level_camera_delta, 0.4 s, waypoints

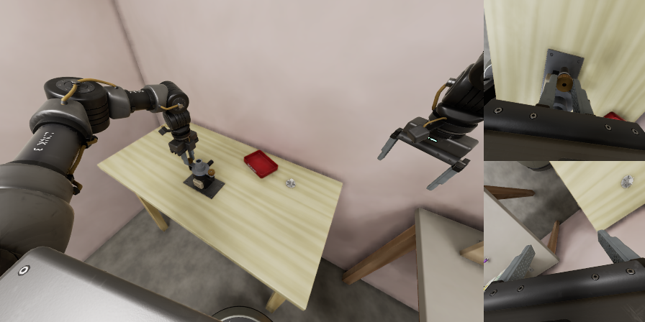R 422 346 318, 0 100 0, -54 0 84, 110. L -227 551 562, 0 100 0, 51 0 86, 25. Base. Camera 677, 0 71 71, 100 0 0

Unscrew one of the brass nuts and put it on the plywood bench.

R499500500500499500500 L500499500500381500490 B500500500
